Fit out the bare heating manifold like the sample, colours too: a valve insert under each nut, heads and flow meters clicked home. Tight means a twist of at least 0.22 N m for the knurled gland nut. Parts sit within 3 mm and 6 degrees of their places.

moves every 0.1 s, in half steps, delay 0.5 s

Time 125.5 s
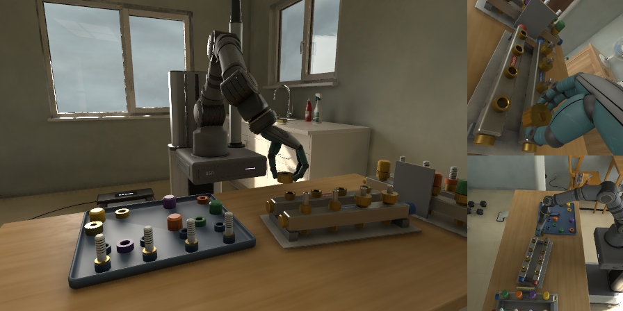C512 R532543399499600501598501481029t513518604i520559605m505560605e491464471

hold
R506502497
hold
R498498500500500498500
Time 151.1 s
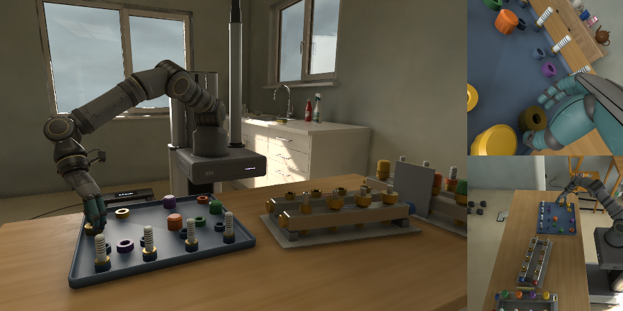C512 R422569391500600500570500429042t512512604i520566605m506567605e455488454

Rt500505500i500495500m499495500
hold
Rm500495500
Rt500504500i500495500m500495500
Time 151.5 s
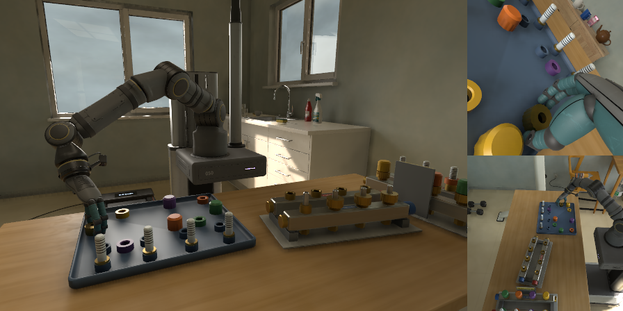C512 R423571391500600500570500429042t512512604i520566605m506567605e454489454

Rt500504500i500495500m500495500
Rt500499500m500500499
Rt500503499i499500500m500498499
Rt501510498i499498499m500496498
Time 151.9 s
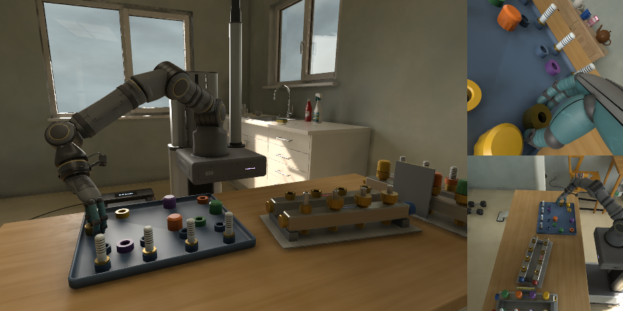C512 R423571391500600500570500429034t513516604i520562605m505563605e454489454

Rt501516497i499495499m500493498
Rt501512498i499495499m500494499
R500482500
R500452500e513480505
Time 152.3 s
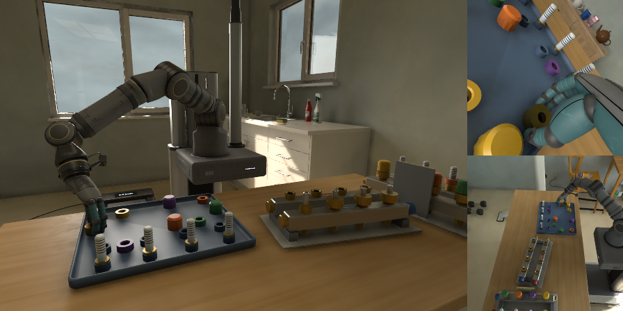C512 R423571391500600500570500429032t512515605i521559605m505561605e454489454

R500440500m500493498
R502452500t500511498
R502476500t500513498i500494499
Rt500514497i500493499m500492498
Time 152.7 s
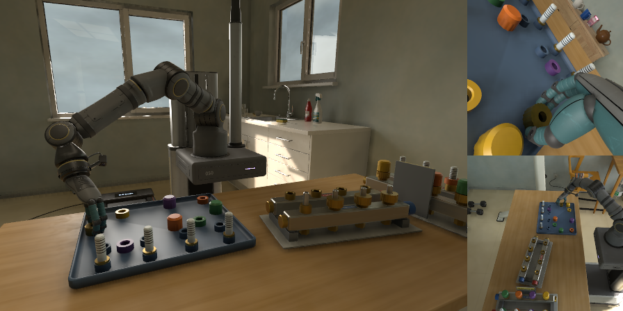C512 R423571391500600500570500429030t513518604i520560605m505561605e454489454

Rt501516496i499492498m500491497
Ri499493498
R504496500
R528482499500496500500t501516496
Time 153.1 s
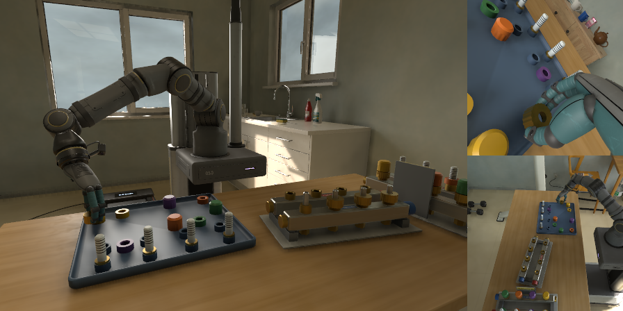C512 R423563391500600500570500429030t513518604i520560605m506561605e456486455

R556466500500494500500
R593454500500490500500
R619450500500486500500
R637452498502482500500
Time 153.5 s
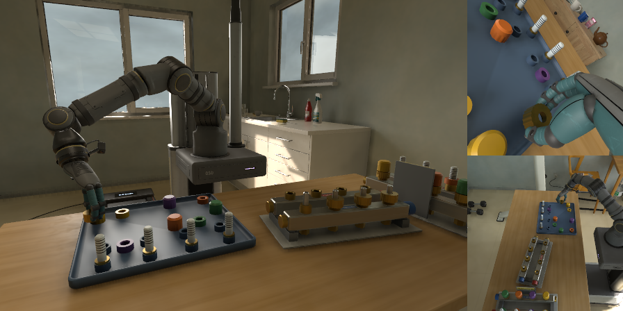C512 R423563391500600500570500429029t513518604i520559605m506561605e456486455

R643456499502480500500
R647462499502480500500e569456529
R647468499500480500500e565462529
R647470499500478500500e561470528
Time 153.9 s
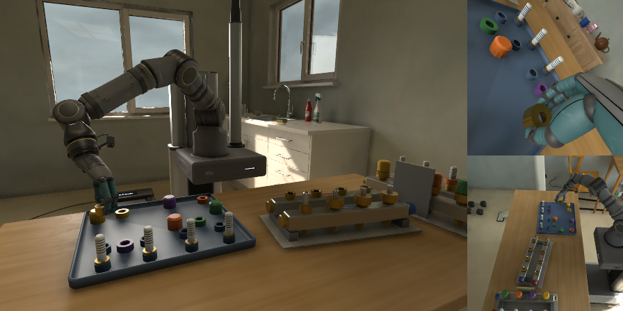C512 R432558391500600500573500431029t513518604i520559605m506561605e461481456

R647472499500478500500
R647474499500478500500
R649478498500478498500
R649480498500476498500
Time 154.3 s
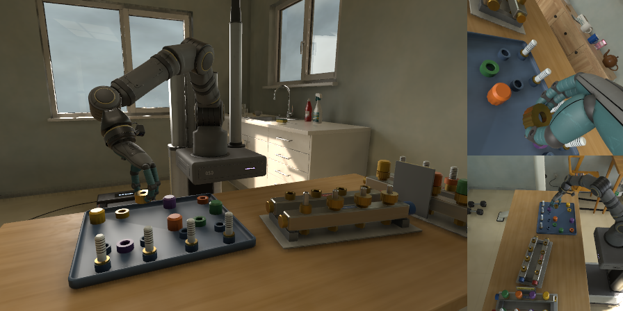C512 R455551390500600500580500439029t513518604i520559605m506561605e472472461

R647482499500476498500
R649484498500478500500
R649486498500480500500
R649488500500480500500e551512503
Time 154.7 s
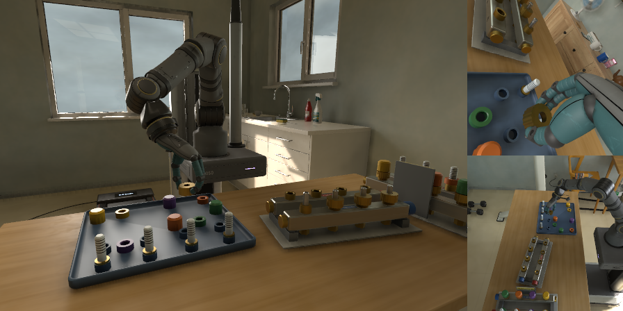C512 R478547390499600500586501449029t513518604i520559605m506561605e481467465

R647490501500480498500
R643494499500482498500
R635498500500484498500
R608506499
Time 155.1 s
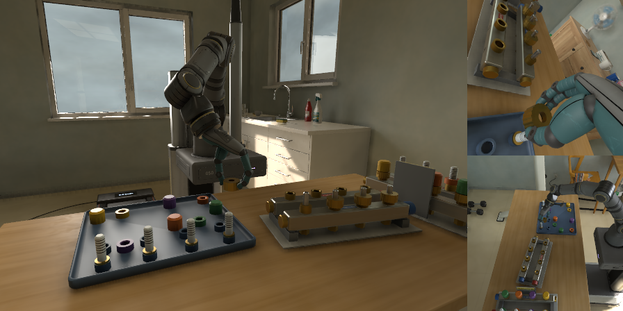C512 R505544390500600500593500462029t513518604i520559605m506561605e489466468

R580512500500492500500
R544510499
hold
hold
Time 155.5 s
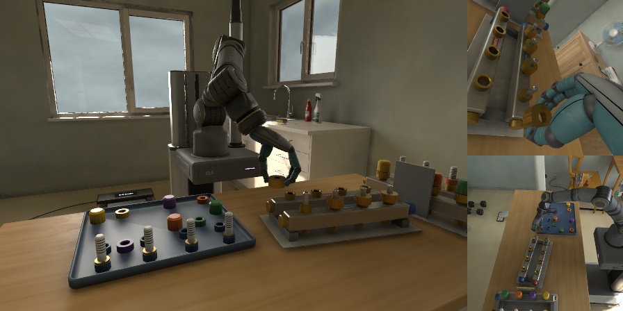C512 R526543390500600500596500471029t513518604i520559605m506561605e496468468

R500500500
hold
hold
hold
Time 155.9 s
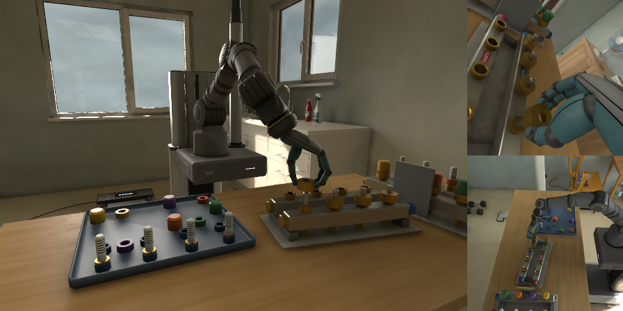C512 R539544390500600500597500475029t513518604i520559605m506561605e501472466

hold
hold
hold
R496504500
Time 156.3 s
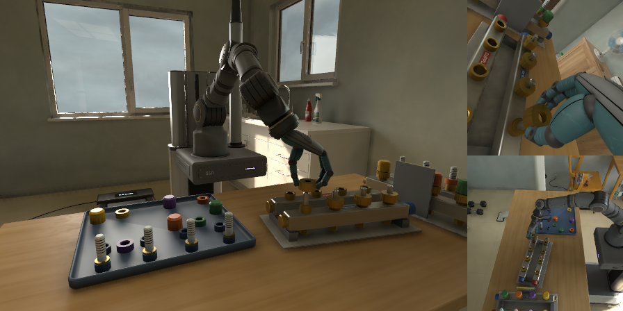C512 R539545390500600500597500475029t513518604i520559605m506561605e501473466

R496510498
R496516498
R498520498
R498524500
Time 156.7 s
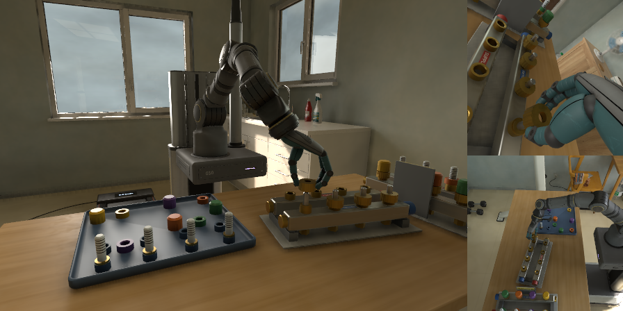C512 R539545390500600500597500475029t513518604i520559605m506561605e501473466

R498528500
R498530500
R498530500
R500526500
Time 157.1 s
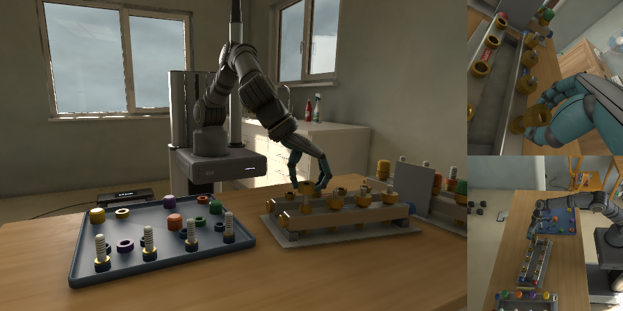C512 R539547390500600500597500475029t513518604i520559605m506561605e501473466

R500520500500504500500
R500512500500524500500
R498506500500546500500t501513497i499495499m499492498
R498502500500564500500t501511497m499493498e518470540
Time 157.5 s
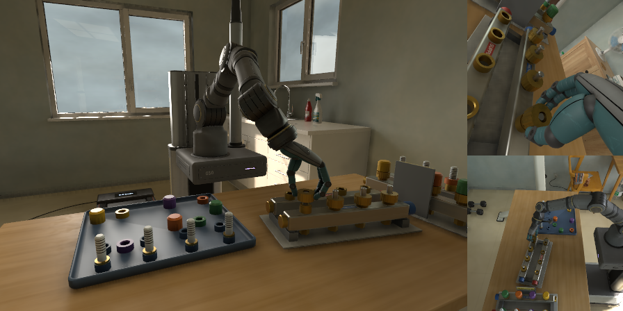C512 R538551390500600500597500475029t513518604i520559605m506561605e501474465

R498502500500572500500t501513497
R498502500500574500500t501515497i499493499m500492498
R498500498500572500500t502516497m500491498
R498500498500552500500
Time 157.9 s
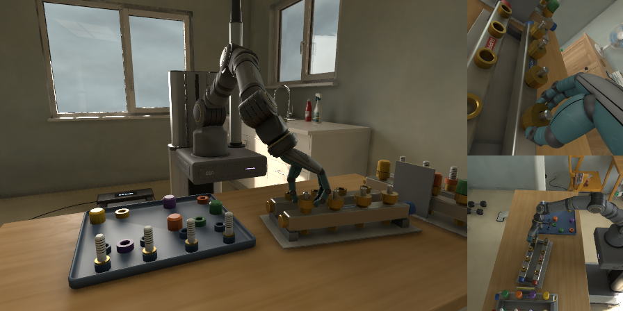C512 R539554390500600500595500470029t513518604i520559605m506561605e501475464

R498500498500530500500
hold
hold
hold
